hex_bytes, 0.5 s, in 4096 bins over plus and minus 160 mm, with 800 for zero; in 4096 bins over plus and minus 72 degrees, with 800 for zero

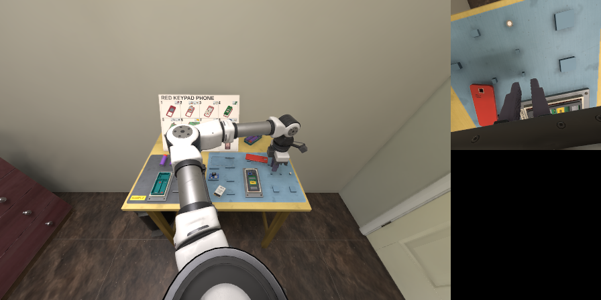R 221 526 450, 0 100 0, -1 0 -100, 16. Base. Head 0 43. Camera 586, 0 68 73, 100 0 0

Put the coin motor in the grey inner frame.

C267A38C3800800800D9C800800800800800
